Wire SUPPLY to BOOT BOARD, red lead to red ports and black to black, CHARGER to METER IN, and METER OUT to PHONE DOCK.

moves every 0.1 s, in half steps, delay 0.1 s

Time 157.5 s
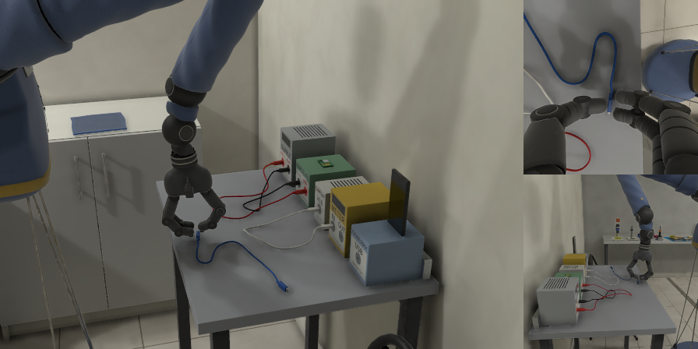C524 R461683588511599502401511491009t500484659i515515660m485515660e503511543

hold
R496496501499500498500
R492500502501500489500e511526501
R490506503505502480500e517554510
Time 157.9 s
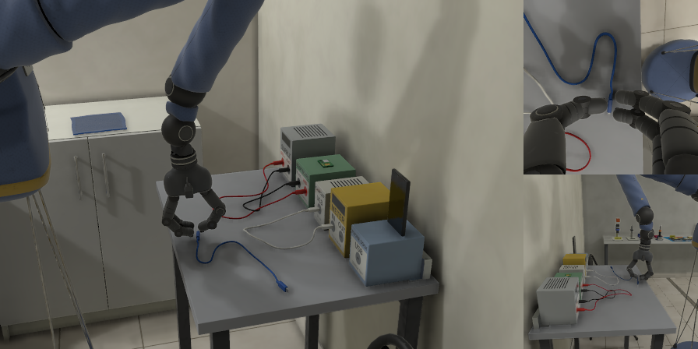C524 R461683588512599502401512491009t500484659i515515660m485515660e503511543

R488508501505502474500e519568530
R486508502506502476500e514568542
R490504503503500482500e509546531
hold
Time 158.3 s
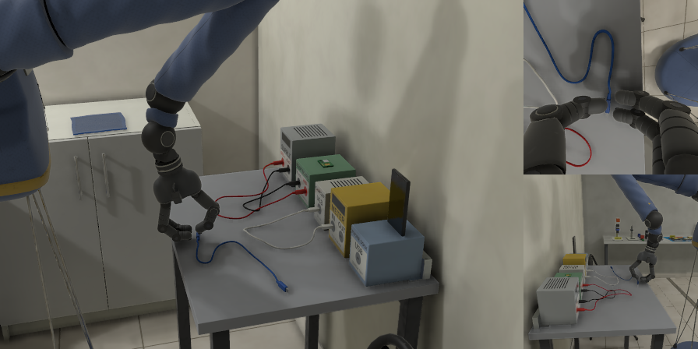C524 R459685589527596505404527493009t500483659i515515660m485515660e506523549

hold
hold
hold
R496502501500502500500e506516484
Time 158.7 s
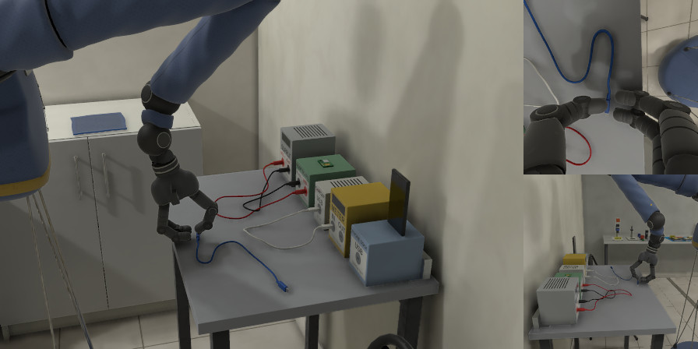C524 R459685589529596506405529493009t500483659i515515660m485515660e506526552

R496508499500504500500e511530472
R498512499e513540465
R498512499e512538468
Re507524479
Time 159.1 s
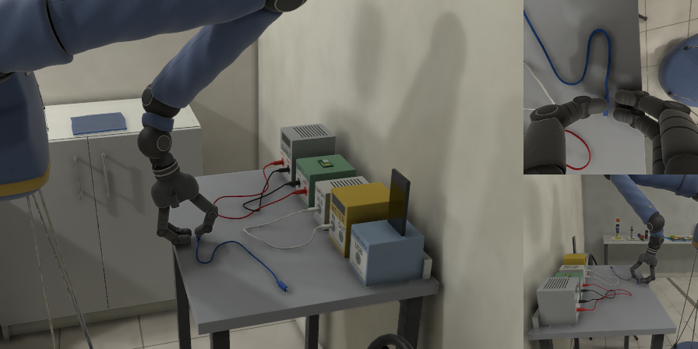C524 R459687588529596505405529495009t500483658i515515660m485515660e507531549

hold
R496502501
hold
R498502501t500500502
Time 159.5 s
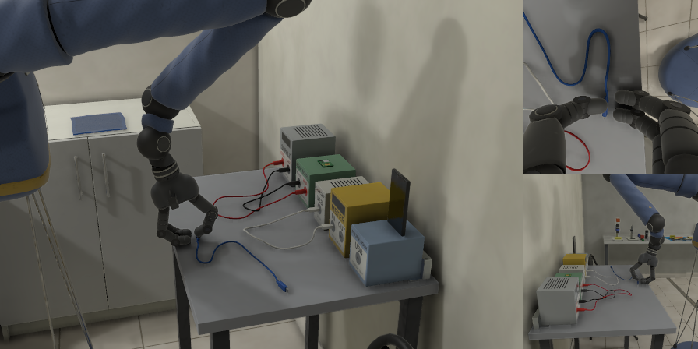C524 R459688588529595505405530495009t500484657i515515660m485515660e508533548

hold
R501500502e505514474
R504500501e507522459
R509502502501500502500t500499502e509526442
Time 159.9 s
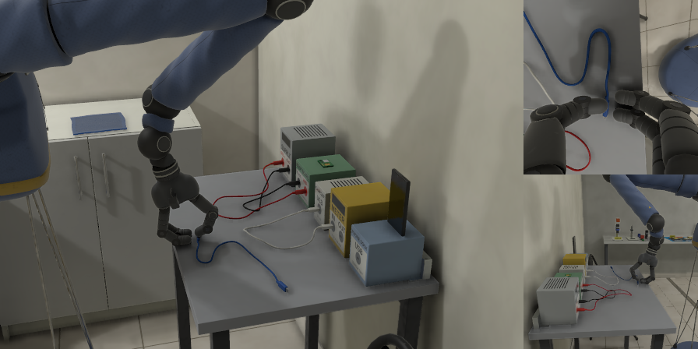C524 R459688588529595505405530495008t500484658i515515660m485515660e508534547

R509504502499500504500t500498503e509526433
R507504502500500506500e507528428
R504504501500500508500e504530426
R504506501499500511500t500496504e504532418
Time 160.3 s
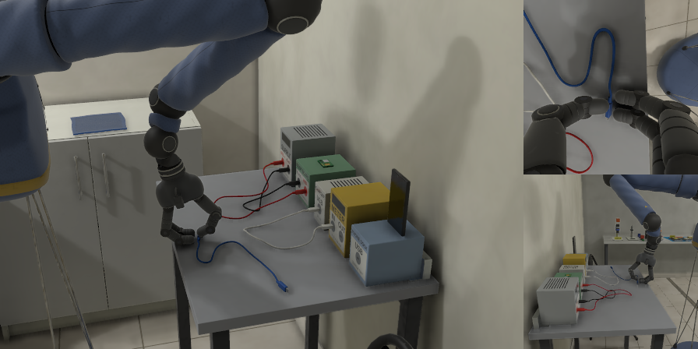C524 R461688588526596505404526495007t500486657i515515660m485515660e510538536

R504508501498500515500t500496505e502534408
R502510501499500519500t500496505e498534409
R501506502499500519500t500499502e495534414
R499500502499500519500t500501499
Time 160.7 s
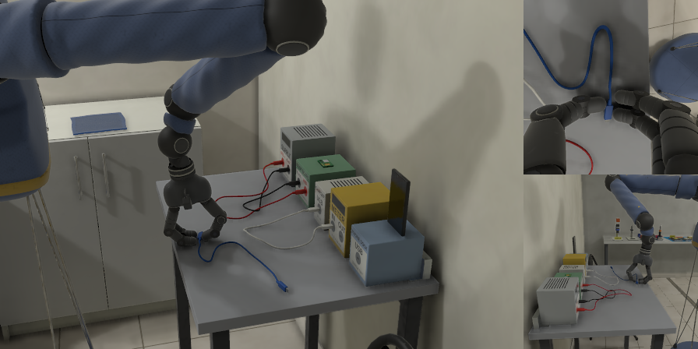C524 R462689588515599504401515495011t500481662i515515660m485515660e510543520

R498502501501500518500e491532424
R498502501500500516500t500502498e491536432
R498502501500500515500
Re495516468
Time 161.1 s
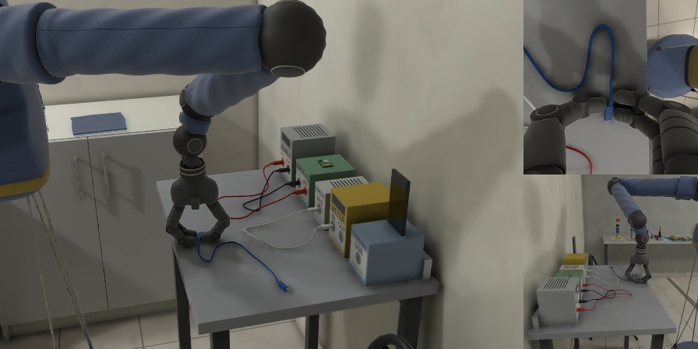C524 R462690588502600503400503495010t500483659i515515660m485515660e509549507

Rt500501499
hold
hold
Rt500501500
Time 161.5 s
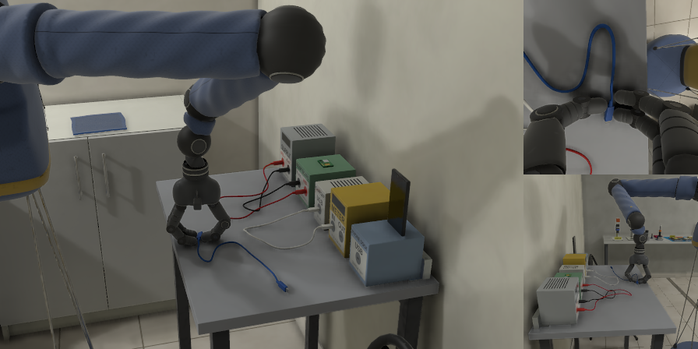C524 R462690588500600503400500494009t500483658i515515660m485515660e509551504

Ri500499500
Rt500500501i500496500
hold
Ri500496500
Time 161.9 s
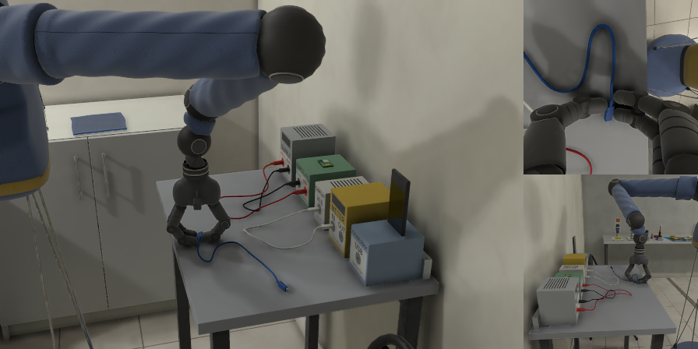C524 R462690588500600504400500495008t500483659i515513660m485515660e508551504

Ri500495500
hold
Ri500495500
Ri500495500
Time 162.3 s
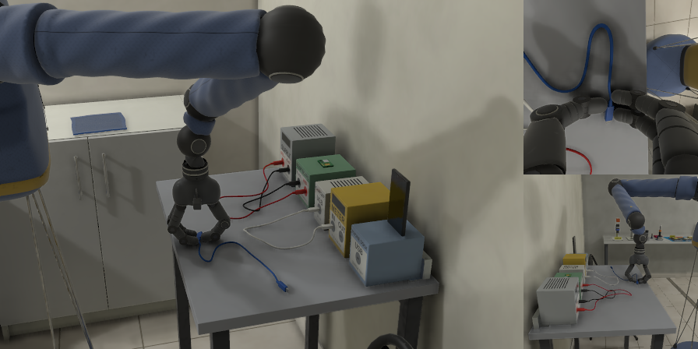C524 R462690588500600504400500495007t500483659i515510660m485515660e508551504

Ri500495500
Rt500500499i500494499
Rt500502499i500498499m500499500
Rt500505498i500498498m500497499
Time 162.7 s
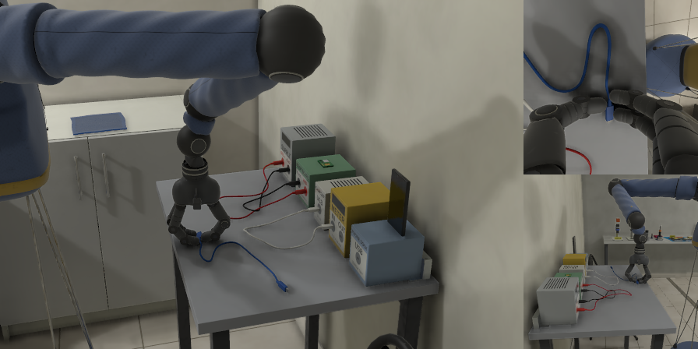C524 R462690588500600503400500495006t500482659i515507660m485515660e509551504

hold
hold
R498492501
R498482501
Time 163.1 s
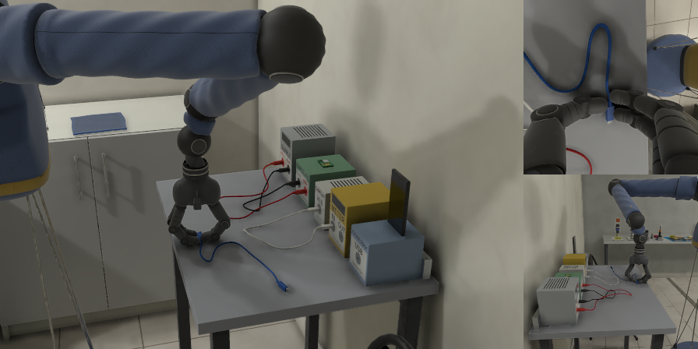C524 R462690588500600503400500495005t500484659i515508660m485515660e509551504

R502466499499500496500i500497499
R510454497498500492500
R530446490495506481500
R551446482494518471500
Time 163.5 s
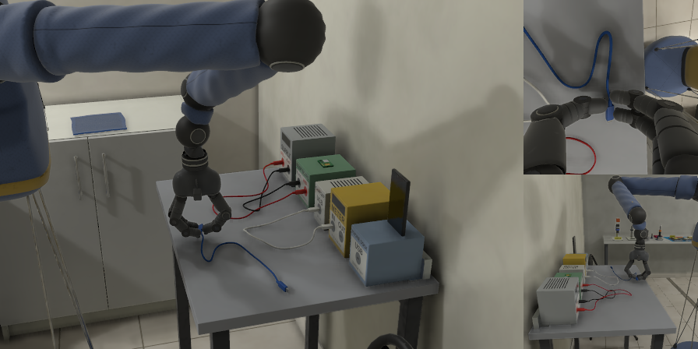C524 R464683587504600503400504495005t500484659i515508660m485515660e508546503

R568456477501534466500e494454502
R580466474512546468500e488472466
R583476471522552475500e480494419
R583484469529556484500e470506386
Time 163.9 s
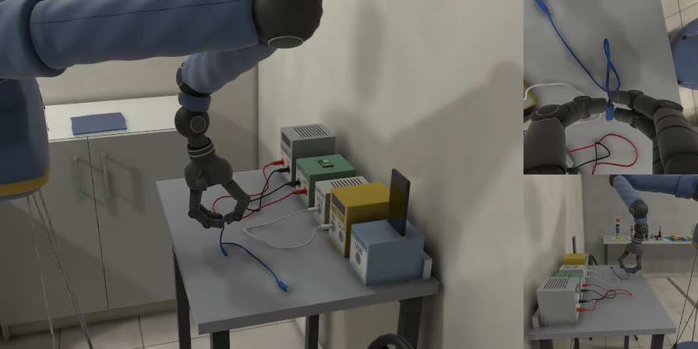C524 R480674582526596503406525522005t500484659i515508660m485515660e507536503

R577490472532552495500e459510368
R569492481532546504500e451516360
R566494484534544511500e440530353
R567500481536542517500e432540351
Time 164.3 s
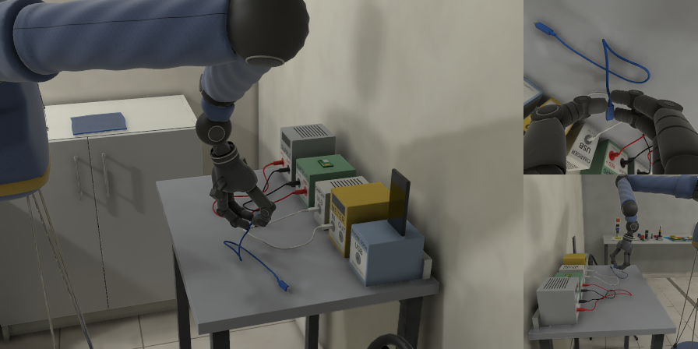C524 R496673577530594513421517560005t500484659i515508660m485515660e500537478

R571500480538542525500e426546359
R575502479539542535500e425548373
R580506482541540543500e435546400
R584508483538536548500
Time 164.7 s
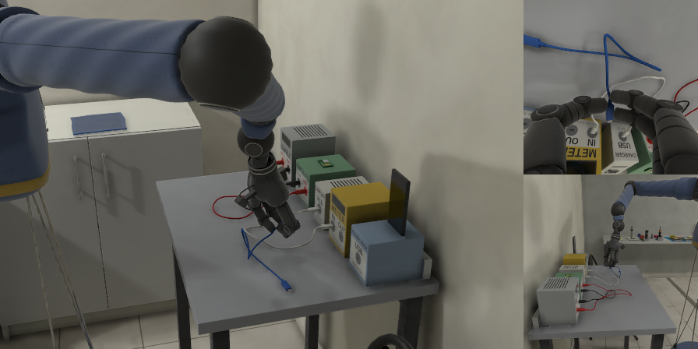C524 R512673573517594530444483582005t500484659i515508660m485515660e486545452

R585510485534530549500
R580514488526520543500
R571514495519510532500
R554514502512504520500e521512525
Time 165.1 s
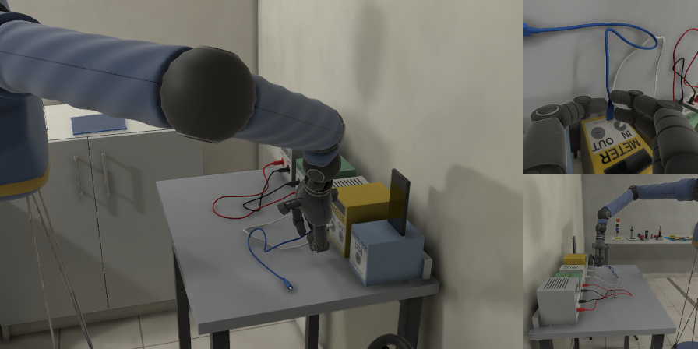C524 R529676571494587549471452583005t500484659i515508660m485515660e481552444

R535510505505500509500e521504523
R514502505e510508514
Re503506503
hold
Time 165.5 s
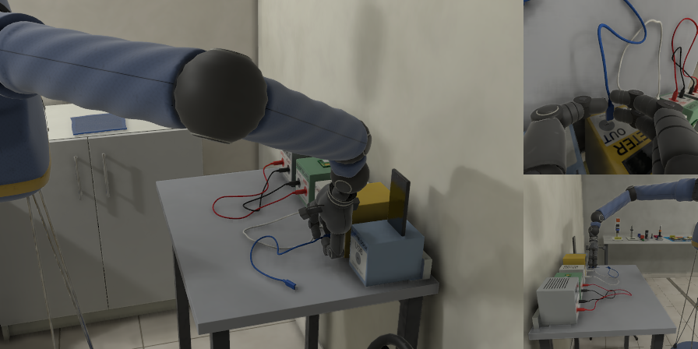C524 R536679571488585552475447581005t500484659i515508660m485515660e484554448

hold
hold
hold
hold
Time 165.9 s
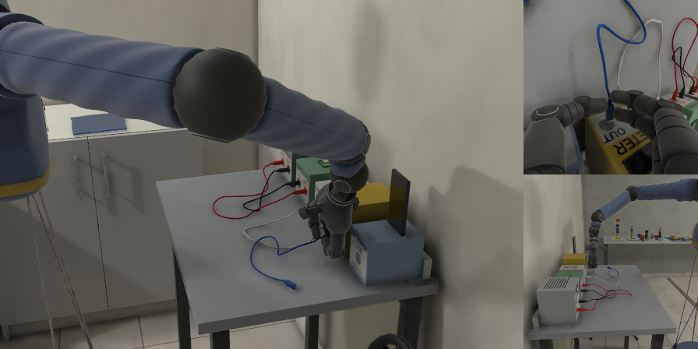C524 R536679571489585552475447581005t500484659i515508660m485515660e484554448

R501498502491504498500
R503498503481508497500
R504498505477510498500
R503500503479508498500
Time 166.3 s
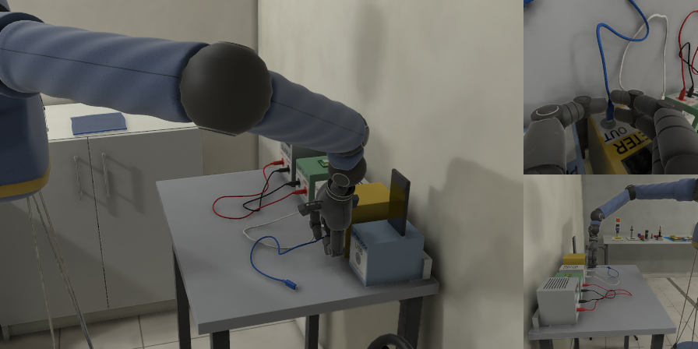C524 R537679571492589545478454586005t500484659i515508660m485515660e486553451

R505498503
R505496503496502499500
R503498503
R504500505
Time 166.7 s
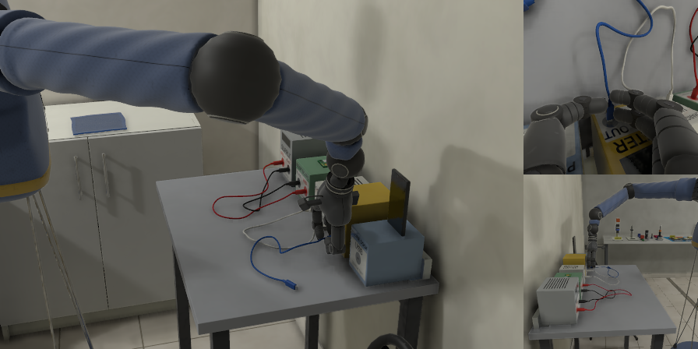C524 R538679571494592539480461590005t500484659i515508660m485515660e489551455

R505498505
R507496502
hold
hold
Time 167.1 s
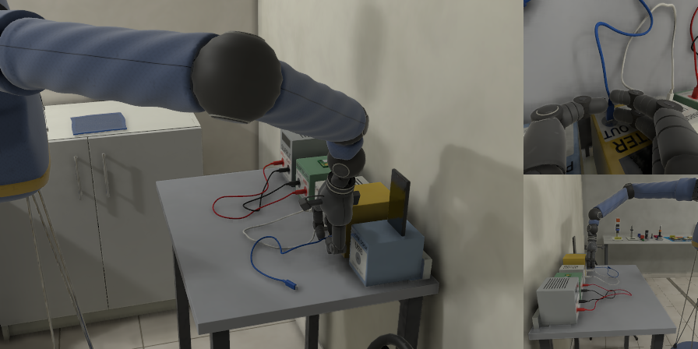C524 R538680572494592538480461590005t500484659i515508661m485515660e490551456

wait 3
R505496503
R507496502
R509496504
R509496504
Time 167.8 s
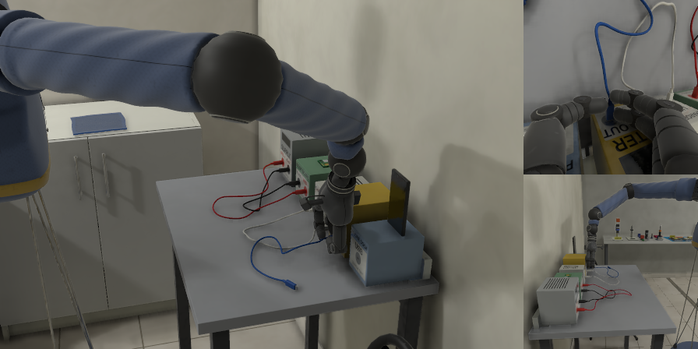C524 R539679572494592538480461590005t500484659i515508660m485515660e490551457

R507494504
R509494504
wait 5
Ri500498499
Rt500499499i500504499m500501499
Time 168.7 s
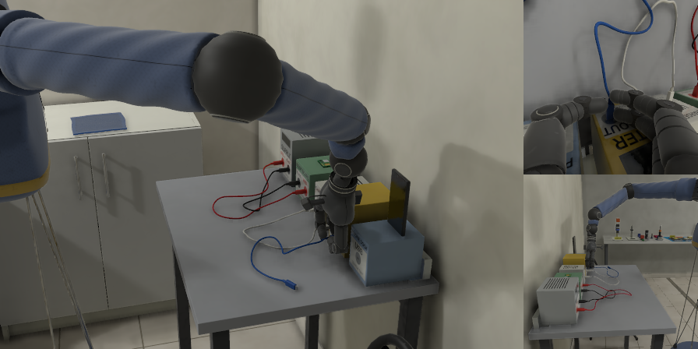C524 R540679572494592538480461590005t500484659i515508660m485515660e490551457

R507496502t500495500i500511500m500504500
Rt500494500i500512500m500505500
R503494503i500510500m500506500
Ri500505500m500506501
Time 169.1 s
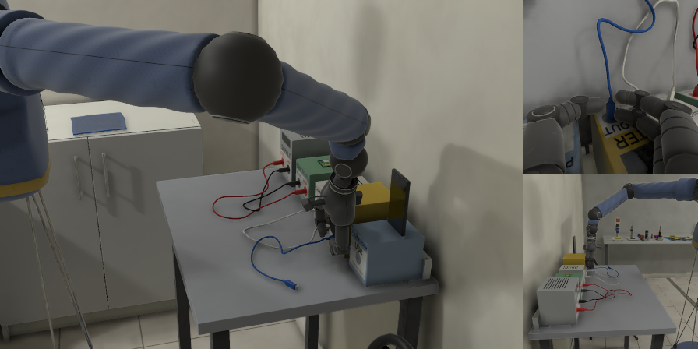C524 R540680572494592539479461590016t500479659i515518660m485517659e490551457

Rm500506501
Rm500507502
hold
R501492504m500507502
R499492502m500508502
R497492503
R495492504m500507501
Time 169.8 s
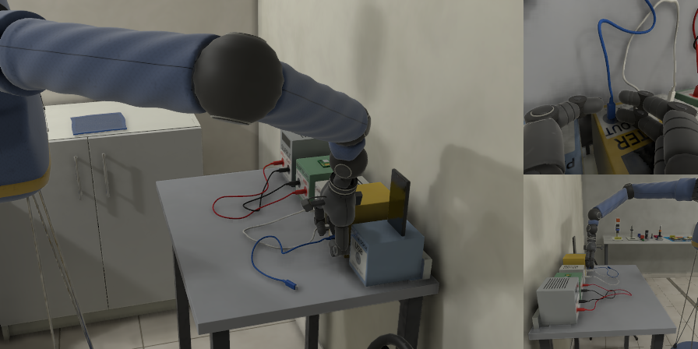C524 R540680572494592538480461590021t500477659i515521660m485520660e490551457

hold
hold
Rm500501500
hold
R498492499t500498500i500502500m500503500
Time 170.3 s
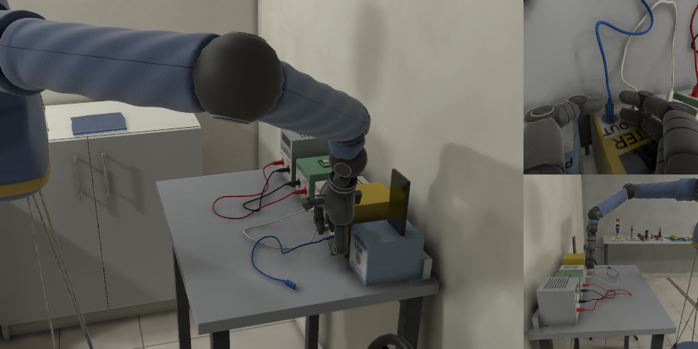C524 R539679572494592539480461590023t500477659i515521660m485525661e490551457

R497486497m500502500
R495476491t500498500i500502500
R494468487m500500499e490486488
R486466481496502499500m500498500e491478490
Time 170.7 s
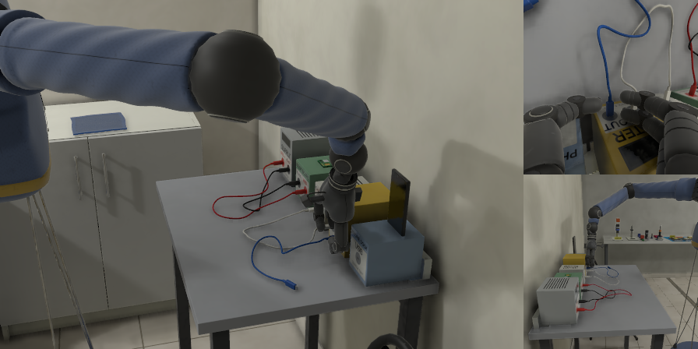C524 R539676571494592538480461590027t500476659i515523660m485527661e489550455

R475470476487504499500m500497500
R464478468477512498500
R457490464466524499500
R456494462463536500500
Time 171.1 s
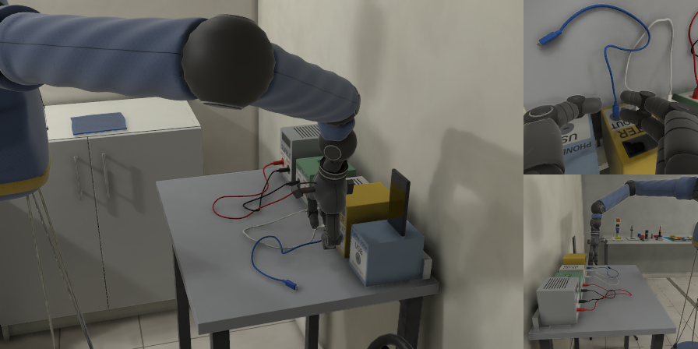C524 R534672564497596528486472595026t500475659i515523660m485524660e487545453

R454498461461544501500e520474536
R453504459465550499500e521482538
R453506457470554498500e516494529
R453512457479558500500e507504509
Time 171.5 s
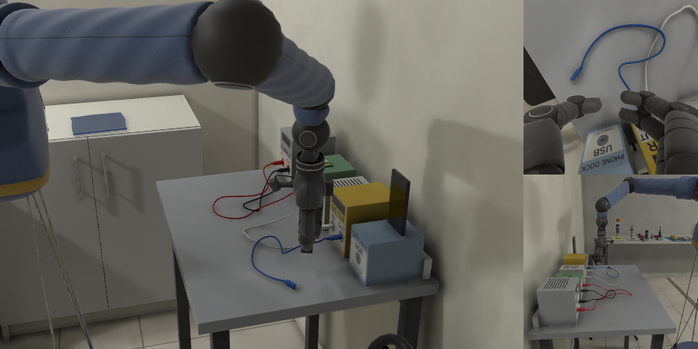C524 R525672555502600504519496598026t500475659i515523660m485524660e490540458

R450518456487560499500e494514487
R453522457496554501500e483522469
R457524464503546503500
R468526474505534503500
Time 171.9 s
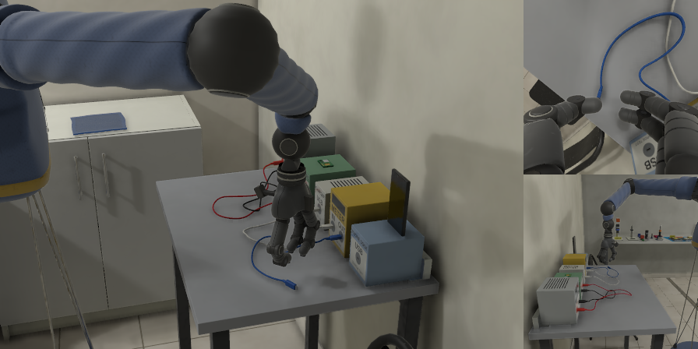C524 R515676545502600497557502582026t500475659i515523660m485524660e488542456

R479528483505518503500
R490520492504506501500
hold
hold
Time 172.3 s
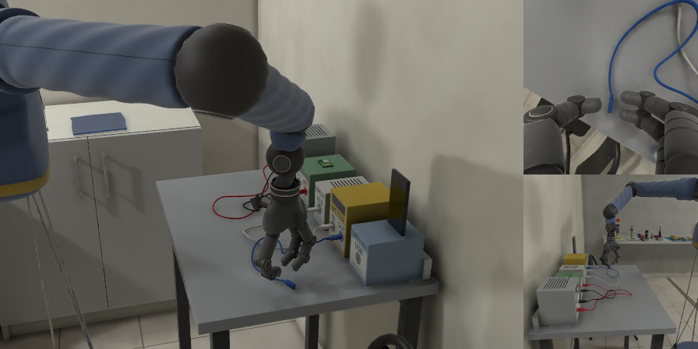C524 R512682542500600500566500575026t500475659i515523660m485524660e485547450

R497496503500500500500
hold
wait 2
R505504503486502510500t500505500i500495500m500495500
R512510505474506520500
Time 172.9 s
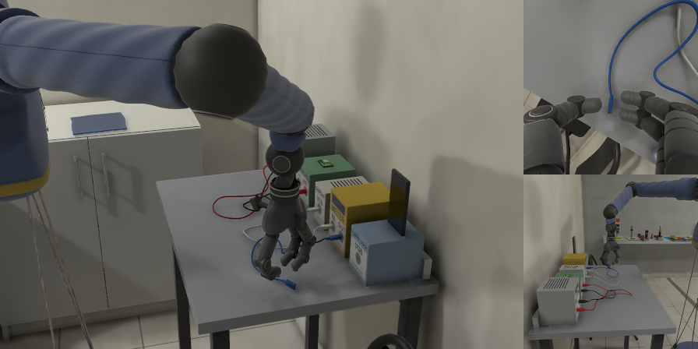C524 R512682542500600500566500575026t500475659i515523660m485524660e485547449

R516512512467506524500i500495500m500494500e572492625
R513510509467506524500t500503500i500495500m500495500e565496621
R505508505479504514500t500503500e540504584
R499510502t500503500
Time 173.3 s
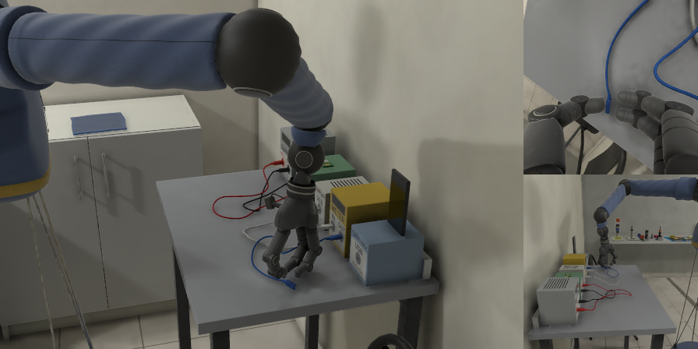C524 R514685543484597480567525569015t500480659i515518660m485517661e498546472

R495514497498500501500t500503498i500497498m500496498
R498508499t500501500i500499500m500499500
R499506502
Ri500501501
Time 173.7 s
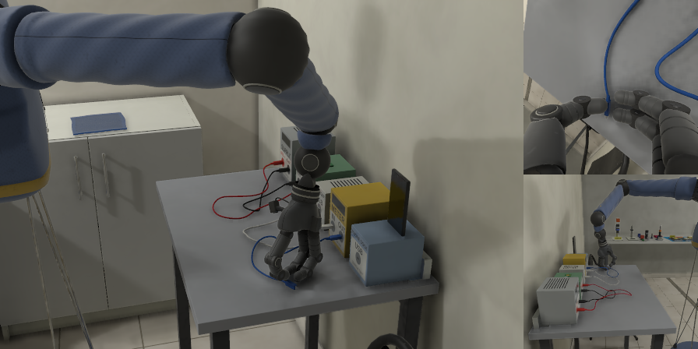C524 R514688542482596477567529568008t500484658i515514659m485514660e500547476

Rm500501500
hold
hold
R495500497
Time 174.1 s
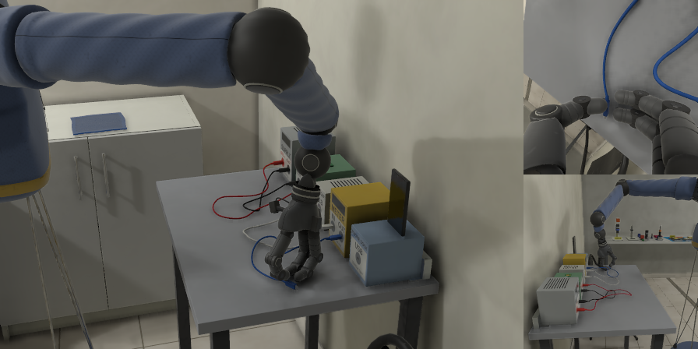C524 R515688543482596477567529568009t500483658i515515660m485515660e500547477

R493500496
R490500494501500498500t500500502
R488500495503500497500
R488502493505500495500
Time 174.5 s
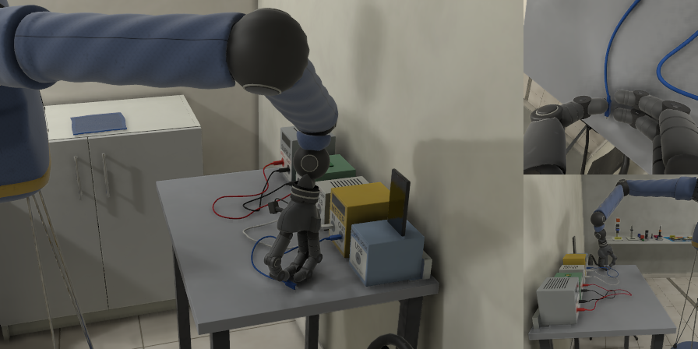C524 R514688542482596477567529568008t500485657i515515660m485515660e499547475

R490504494505500495500
R493504498508500492500t500498502
R496504499512500490500
R495500497513498488500
